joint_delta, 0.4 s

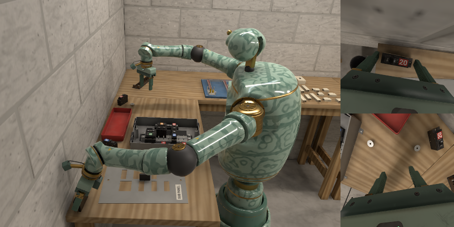R joints 105 38 -94 63 -122 112 108, 610 -320 1015, 1 0 -100, 87 -50 1, 62. L joints 91 58 -96 72 99 -66 43, 618 464 897, 38 4 -92, 13 -99 1, 95. Torso joints 304. Base. Camera 166 1155 1661, 17 -87 -47, -98 -22 4

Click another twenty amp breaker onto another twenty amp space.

L501500499503494500505463 B500500500
